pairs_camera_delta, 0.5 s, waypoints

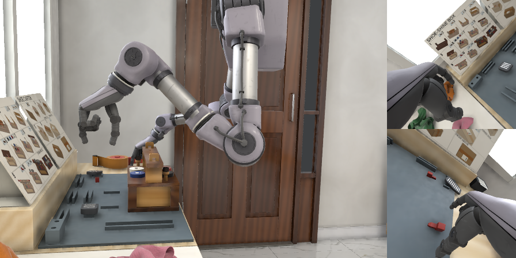R -231 161 1811, -2 99 11, -100 -3 7, 63, tips 15 -7 124, 25 98 126, 5 44 75, -11 40 66, -27 38 59. L -235 25 970, -3 99 12, 100 4 -9, 38, tips 15 -10 124, 24 -82 125, 5 -44 74, -11 -40 66, -27 -38 59. Base. Camera 438, 2 -99 -12

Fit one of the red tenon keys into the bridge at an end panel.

R: position x=+0 y=+3 z=+1 rotation rx=+0.2 ry=+0.3 rz=+0.3 grip=-29 thumb thumb_x=+0 thumb_y=+21 thumb_z=+0 index index_x=-2 index_y=-20 index_z=-1 middle middle_x=+0 middle_y=+0 middle_z=+0 ring ring_x=+0 ring_y=+0 ring_z=-1 little little_x=+0 little_y=+0 little_z=-1 | L: grip=+1 thumb thumb_x=-1 thumb_y=+0 thumb_z=+0 index index_x=+0 index_y=+0 index_z=+0 middle middle_x=+0 middle_y=+0 middle_z=+0 ring ring_x=+0 ring_y=+0 ring_z=-1 little little_x=+0 little_y=+0 little_z=+0
